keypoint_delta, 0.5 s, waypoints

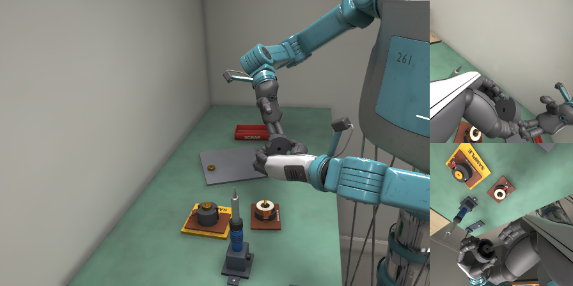R 115 324 736, 0 2 -100, 30 95 2, 66, tips 15 7 125, 21 87 126, 4 88 126. L 112 347 663, 0 11 99, 97 -25 2, 49, tips 15 -11 124, 21 -75 125, 4 -75 125. Base. Camera 587, -3 44 90, 100 7 0

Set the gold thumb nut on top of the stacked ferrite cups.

R460491566560590488444582548t500499500i500501500m500501500 L490480573485672415515617441t501480497i499513497m500507498 B500500500
